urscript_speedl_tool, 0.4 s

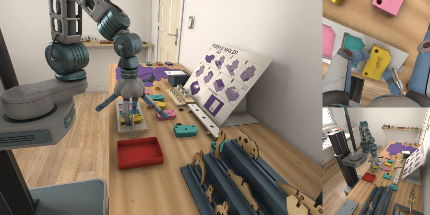R -98 350 592, 1 100 0, -13 0 -99, 48, tips 0 -33 158, 128 0 134, 0 34 158, -128 0 134. Base. Camera 1186, 2 46 89, 100 -5 0

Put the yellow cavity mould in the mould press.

speedl(in_tool([0.001, 0.000, -0.005, 0.00, 0.00, 0.00]), a=5)
rq_move(176)
set_thumb([0.000, -0.028, 0.007])
set_index([0.000, 0.000, 0.000])
set_middle([0.000, 0.041, 0.013])
set_ring([0.000, 0.000, 0.000])
set_base([0.000, 0.000, 0.000])
